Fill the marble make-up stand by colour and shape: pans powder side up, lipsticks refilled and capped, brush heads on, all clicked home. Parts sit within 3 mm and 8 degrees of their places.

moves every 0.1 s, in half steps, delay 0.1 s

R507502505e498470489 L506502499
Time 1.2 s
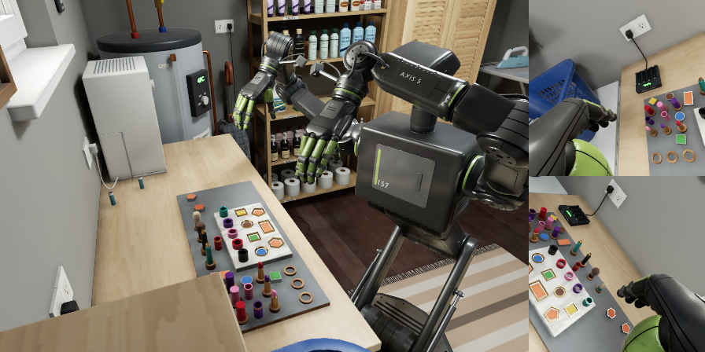C529 R489596500498600501428500431096t515488623i521606624m504606625r487607622l472604602e521595580 L522589415500600499572501570096t515512623i521394624m504394625r487393622l472396602e602559389

Re504462491 B500500495
B500500481
R505504507 B500500464
R504504509 L503502505 B500500450
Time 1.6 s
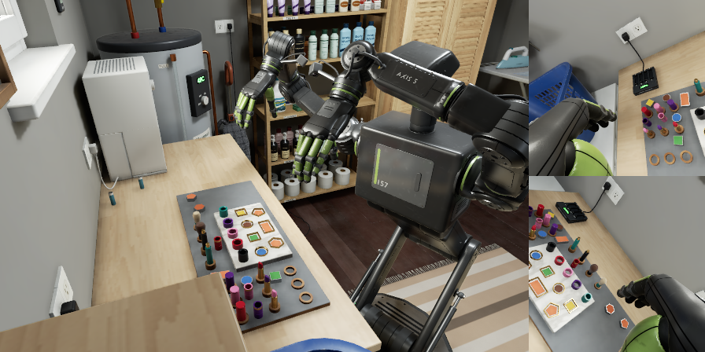C529 R490595504499600501425500434096t515488623i521606624m504606625r487607622l472604602e524594582 L519589418500600499574501567096t515512623i521394624m504394625r487393622l472396602e600559389

B500500440
B500500436
B500500438
B500500445
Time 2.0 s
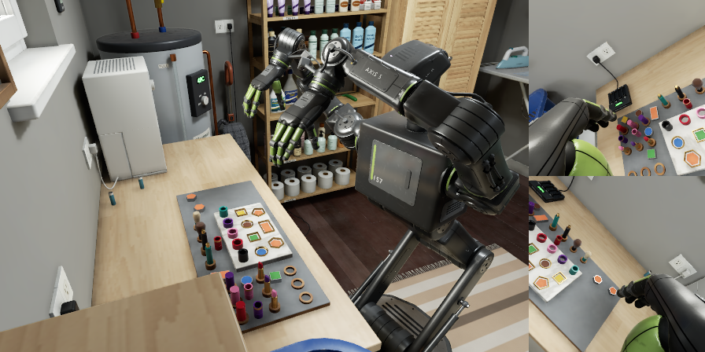C529 R496596526499600501414500448096t515488623i521606624m504606625r487607622l472604602e542594595 L509589435500600499585501552096t515512623i521394624m504394625r487393622l472396602e584559392

B500500458
B500500474
hold
hold
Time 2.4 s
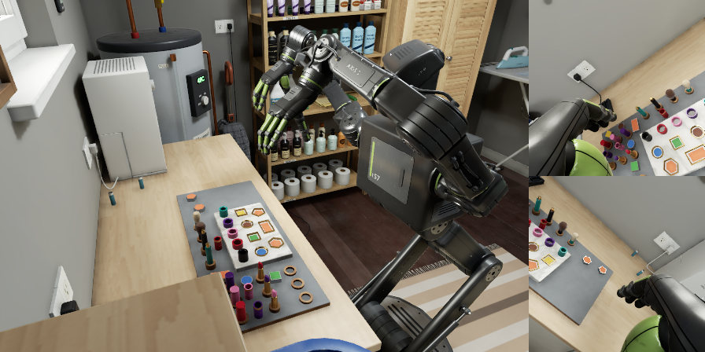C529 R502596538499600501409500458096t515488623i521606624m504606625r487607622l472604602e558594602 L505589446500600499591501542096t515512623i521394624m504394625r487393622l472396602e572559396

hold
hold
hold
L506502499
